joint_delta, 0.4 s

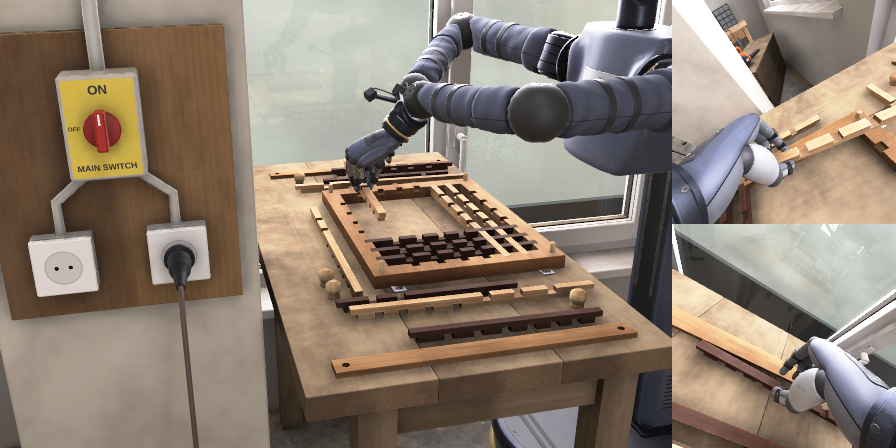R joints 107 68 -123 121 60 -99 150, 439 -414 46, 14 -1 -99, -5 -100 0, 10, tips 15 29 124, 15 65 125, 7 43 74, -10 40 66, -21 39 60. L joints 92 16 -97 93 55 -65 90, 591 -60 95, 0 -24 -97, -100 2 -1, 3, tips 15 -33 124, 16 -57 125, 6 -45 63, -10 -42 56, -22 -42 51. Torso joints 605. Base. Camera 932 1355 587, -18 -91 -37, -98 20 -2

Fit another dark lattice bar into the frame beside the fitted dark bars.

R513498491502505500501501t500500500i499499500m500501500r500500500l500500500 L529584478738471422618497t501486495i502513495m500500500r500500500l500500500 T497 B500500500
